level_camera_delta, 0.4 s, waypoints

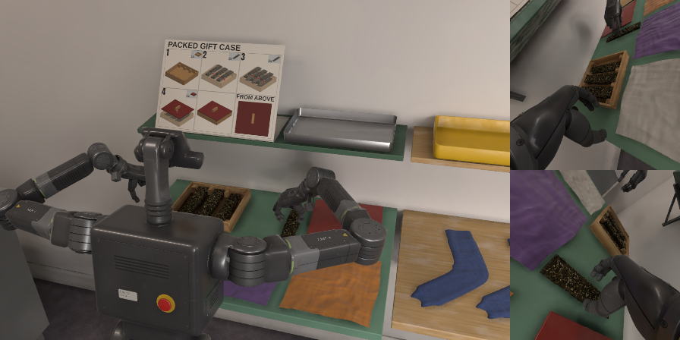R 76 990 1366, 6 97 23, -96 -1 29, 46, tips 15 16 124, 24 78 126, 6 77 125, -10 40 66, -21 39 59. L -415 899 1402, 2 100 9, -89 6 -45, 46, tips 15 -16 125, 24 -77 125, 7 -77 126, -10 -40 66, -21 -39 59. Base. Camera 1788, -2 50 86, 100 5 0

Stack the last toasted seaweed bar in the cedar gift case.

R500503500500500500508t500496500i500504500m500505500r500500500l500500500 L500500500500500500501t500500500i500500500m500500500r500500499l500500500
